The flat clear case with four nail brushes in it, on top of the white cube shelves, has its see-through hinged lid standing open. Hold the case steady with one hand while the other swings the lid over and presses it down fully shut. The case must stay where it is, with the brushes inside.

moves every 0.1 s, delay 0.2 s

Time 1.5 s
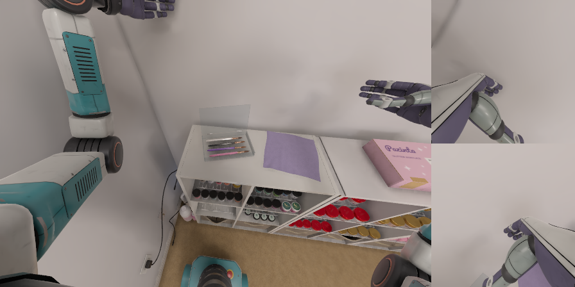C550 R597548334416519551553510584093t515490622i521603619m504605623r487605619l472601598e594597240 L472509379595514529530493405093t515510622i521397619m504395623r487394619l472398598e425574303

hold
R497501501501499498500t500504500i500497501m500496500r500496500l500498501 L501504498500499500500t500496500i500503501m500504500r500504500l500502501
R491502504501498496500t500507500i500494502m500493500r500493500l500495503 L502511495499498501500t500493500i500506502m500507500r500507500l500505503
R484503508502497493500t500510500i500491503m500490500r500490500l500493504 L504519491498497502500t500490500i500509503m500510500r500510500l500507504
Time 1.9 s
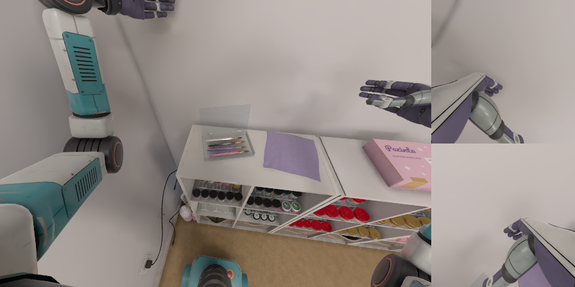C550 R596548334416519551553510584093t515490622i521603619m504605623r487605619l472601598e594597240 L472509379595514529530493405093t515510622i521397619m504395623r487395619l472399598e425574303

R478505511503496489500t500510500i500490503m500489500r500490500l500493503 L506527489497495503500t500495501i500502501m500501500r500505500l500504502
R473506513504494487500t500511500i500489502m500489500r500490500l501493503 L507534486497494504500t501482501i500508502m500505501r500504500l500503502
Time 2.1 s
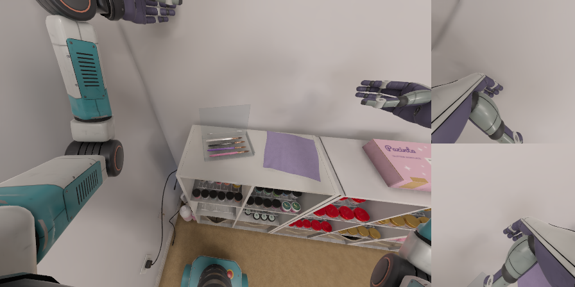C550 R594549336416522550552507585089t515495622i521599620m504600623r488600620l472598600e594597240 L472513378594515531532492406089t515505622i521401620m504400623r488400620l472402600e425576302

R469506514505493486500t500511500i500489501m500489500r500489500l501493503 L509538484496493504500t500499500i500502501m500502500r500501500l500501500
R467506515505494485500t500510500i500489501m500489500r500489500l500494502 L510540483495493505500t500495500i500504501r500502500l500501501
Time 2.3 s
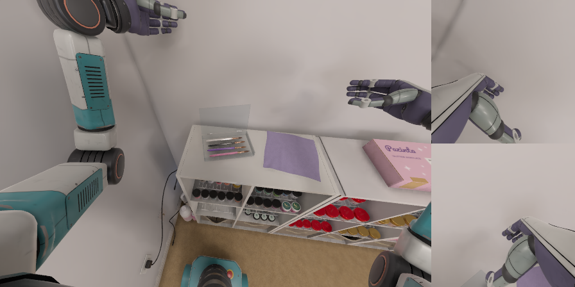C550 R589551338417529547549500587076t515502622i521593622m504593623r488593620l472593602e593597241 L474519376592519535537491407083t515501623i521403621m504402623r488404620l472405602e425580299

R466506515505494484500t500507500i500490500m500489500r500489500l500493502 L509540483495493505500t500484498i499511501m500507499
R466505515505493484500t500506500i500489500m500489500r500490500l500492502 L508540482495494505500t500503499i500499500m500501500
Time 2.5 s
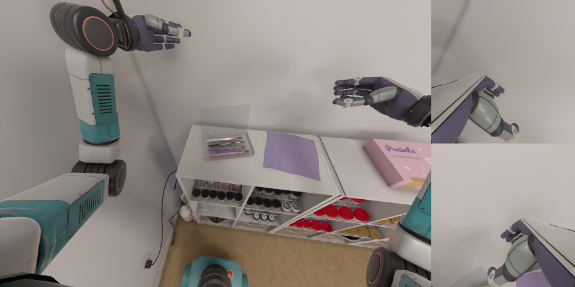C550 R581553341418536544544491590062t515509622i521585623m504586623r488586620l472589604e593597243 L476529372589523539542489410073t515494623i521407622m504405623r488405620l472406602e425585293

R467505515505493485500t500505500i500491500m500489500r500489500e496498515 L508540481495494506500
R467505515505493485500t500506500i500496500m500495500r500495500l500494502e495498517 L508539481495494507500
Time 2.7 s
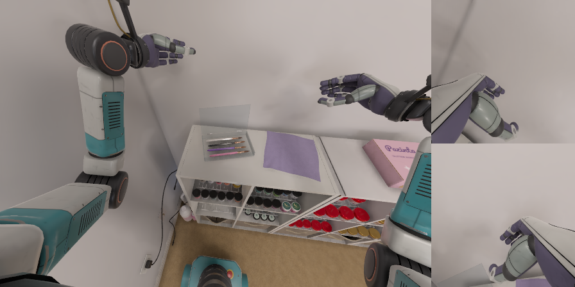C550 R574555345421545541537483591051t515513622i521579623m504579623r488580620l472585605e592597245 L477538368586528543547487413061t515486623i521413623m504408623r488406620l472406602e426590288

R466505515505493485500t500507500i500496500m500496500r500495500l500493501e496496517 L508539481494494507500
R466505515505494485500t500508500l500492501e496495517 L507539480494494507500
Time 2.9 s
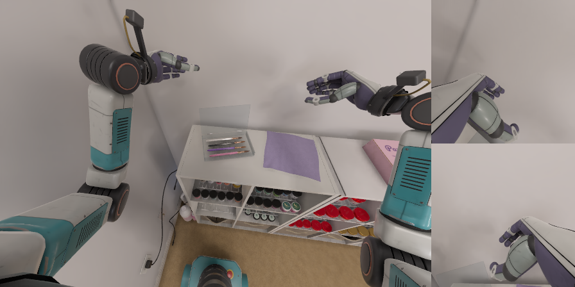C550 R566556348424552539530475592041t515516622i521573623m504572623r488573620l472581606e591596248 L479547364582533546552487416073t515495622i521408622m504407623r488406620l472406602e426595282

R467505515505494485500t500500499i500495499m500497499l500497500e495495518 L507538479494494507500
R467505515505493484500t501513496i500490498m500495498l500497500 L506538479494495508500
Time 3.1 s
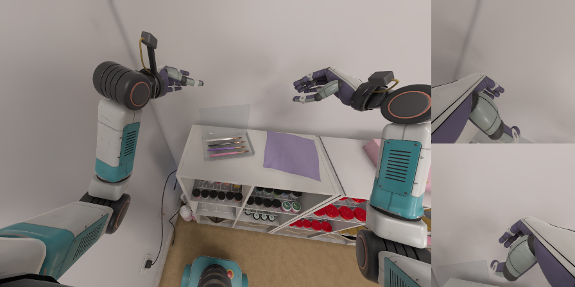C550 R559557352429560537521468592036t515521622i521571623m504571623r488571620l472576607e591596252 L481556360578540548557486419076t515498622i521407622m504407623r488406620l472406602e427598277

R466506515505493484500t500502500i500501500m499500500 L505538479493495509500
R466506515504494485500t500508499i500499500m500499500 L504538479493495510500
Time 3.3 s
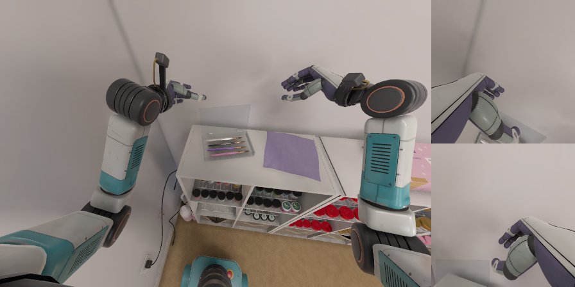C550 R552559355434566536513463592031t515522622i521568623m504569623r488570620l472574607e589595256 L482565355574546550561485422077t515498622i521406622m504406623r488406620l472406602e428601271

R466507515504494485500t501512496i499495499m500497499 L504537478493496510500e500506480
R466508514505493485500t500497501i500503501m500502501 L504537478493496510500e499505481
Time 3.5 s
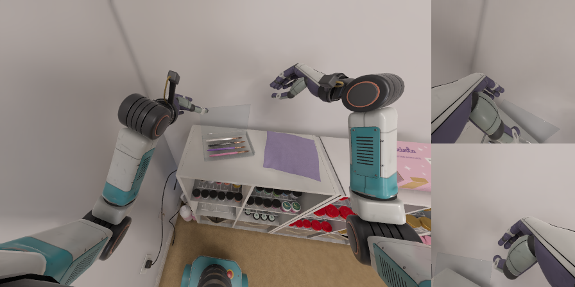C550 R544561358441573535503458591025t516528621i521566622m504568622r488570620l472572607e588593260 L483574351568554550566486426077t515498622i521406622m504406623r488406620l472406602e429604266

R467509514505493485500i500505501m500503501 L503537478493495511500e501505482
R467510515505493485500t499491503 L502538478493495512500e502505483
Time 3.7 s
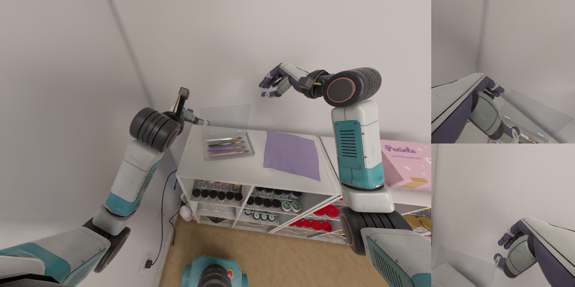C550 R537563362448578535493456589015t516535619i521563622m504566622r488570620l472572607e586592265 L483582346562562549569487429077t515498622i521406622m504406623r488406620l472406602e429606261

R468512515505493485500i500502500 L502538478492496512500e502504483
R471514513505494486500 L501536480493496512500e503504485
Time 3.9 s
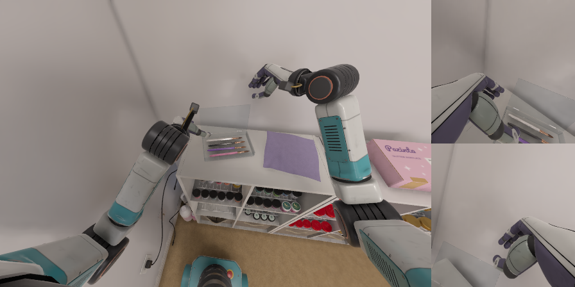C550 R530565365456583535483454587027t515527622i521569623m504569623r488570620l472572607e584590270 L484591341554569548573490432077t515498622i521406622m504406623r488406620l472406602e429607257

R475516511505495487500 L501533482494496511500e503503488
R481517509504495489500 L502529486494497509500
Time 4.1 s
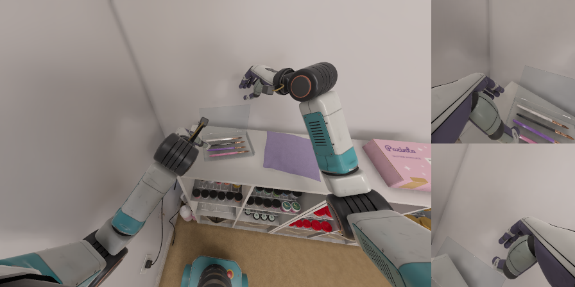C550 R523568369464586536473453584029t515526622i521570623m504570623r488570620l472572607e581589274 L484600336546576545576493435077t515498622i521406622m504406623r488406620l472406602e429608253

R488515507503496491500 L502524492496498507500
R493513504502497493500 L502518496497499506500
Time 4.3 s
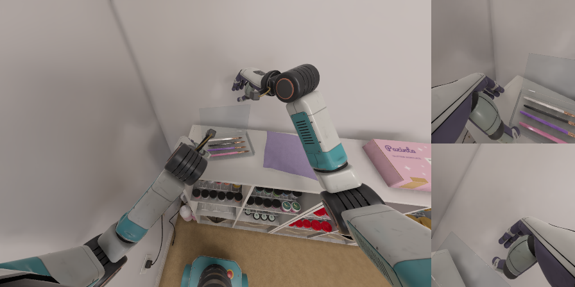C550 R518572371471588538465453581029t515526622i521570623m504570623r488570620l472572607e579588276 L484607332538582543578496438077t515498622i521406622m504406623r488406620l472406602e430608250

R497509502501498495500 L502512499498499504500
R499505500 L501507501499499502500
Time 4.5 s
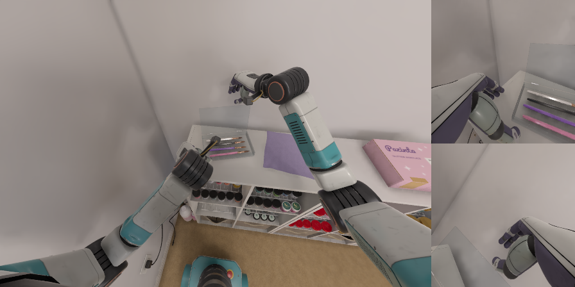C550 R516576372475589539460454579029t515526622i521570623m504570623r488570620l472572607e577587277 L484613331533585541579499439077t515498622i521406622m504406623r488406620l472406602e431609248

R500502500
R500500500501500500500 L500499500
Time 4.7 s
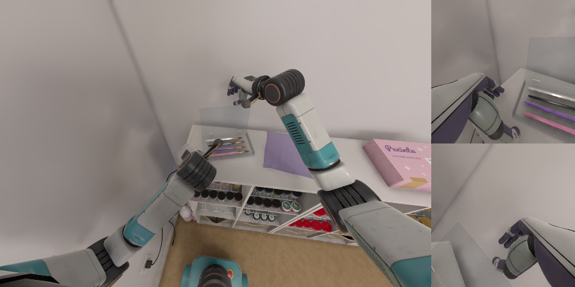C550 R516578373478589539457455578029t515526622i521570623m504570623r488570620l472572607e577587278 L484615331531586540580500439077t515498622i521406622m504406623r488406620l472406602e432609248

hold
hold
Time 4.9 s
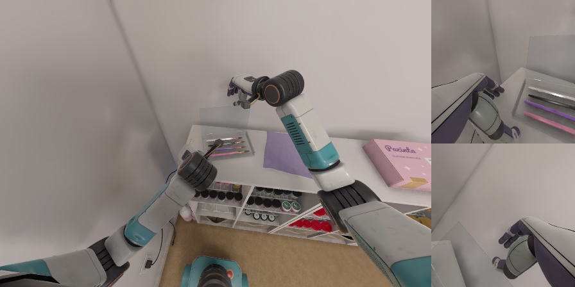C550 R516578373478589539457455578029t515526622i521570623m504570623r488570620l472572607e577587277 L484615331530586540580500440077t515498622i521406622m504406623r488406620l472406602e432609248

hold
R500504503 L505506503t500498500i500502500m500501499r500501500l500502501
R499509506 L509512507t500495500i500505501m500504500r500504500l501504502
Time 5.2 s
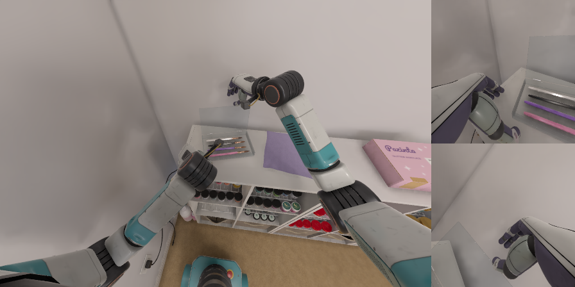C550 R515578373478589540457454578029t515526622i521570623m504570623r488570620l472572607e577588277 L484615331530586540580500440077t515498622i521406622m504406623r488406620l472406602e432609248

R499514506 L510512510i500503501m500505500r500504500
R500516505 L510510511t500496500i500504501m500505500r500504500l500504501
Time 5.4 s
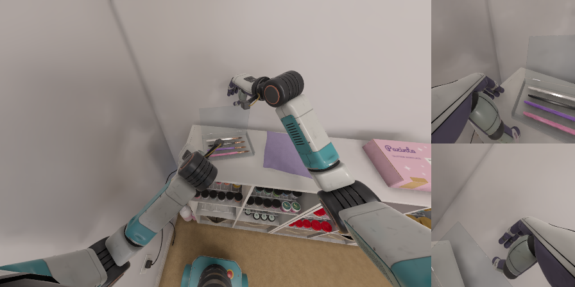C550 R516578374478589540457454578029t515526622i521570623m504570623r488570620l472572607e577588277 L485616332531586540580500440076t515498622i521407622m504407623r488406620l472407603e433609248

R500517501 L508508509499501500500t500497500i500506500m500505500r500504500l500504501e505499509
R500518498 L505505507i500505500m500505500r500504500
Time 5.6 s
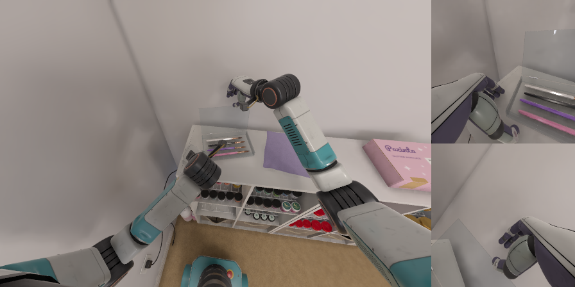C550 R515582375478589540457454578029t515526622i521570623m504570623r488570620l472572607e577588277 L487619334530586540580500440069t515494622i521410623m504410623r488409620l472410604e435610249

R500516498 L502502504t500498500i500504500m500505500r500504500l500499500
R500513497 Lt500498500i500505500m500505500r500504500
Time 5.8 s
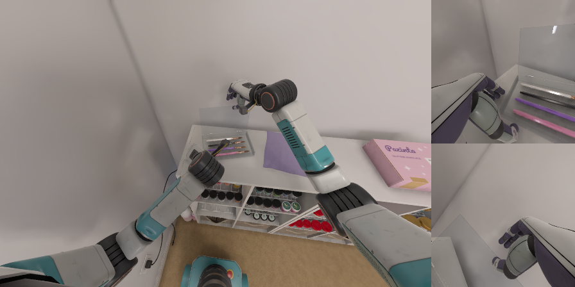C550 R515585376478589540457454578029t515526622i521570623m504570623r488570620l472572607e576589276 L489621336531587539579500439065t515493622i521413623m504413623r488411620l472412604e436610251

R501509497 Lt500497500i500506500m500505500r500505500l500499500
R502507499 L500500500t500497500i500505500m500505500r500504500l500503501
